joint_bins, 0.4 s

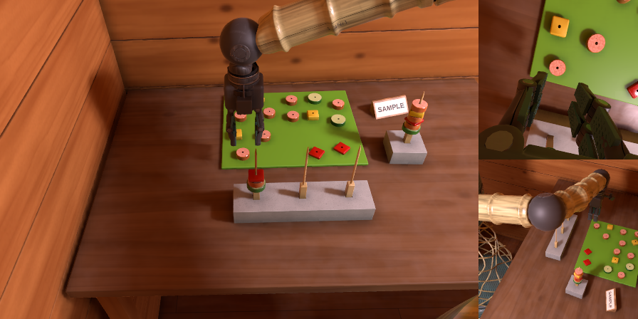R joints 110 27 60 97 106 68 -96, 765 -49 107, 0 0 -100, -37 -93 0, 43. Torso joints 657. Base. Camera 128 192 725, 66 -23 -72, -36 -93 -4

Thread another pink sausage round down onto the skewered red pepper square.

119 123 127 111 127 126 118 98 128 128 128 128
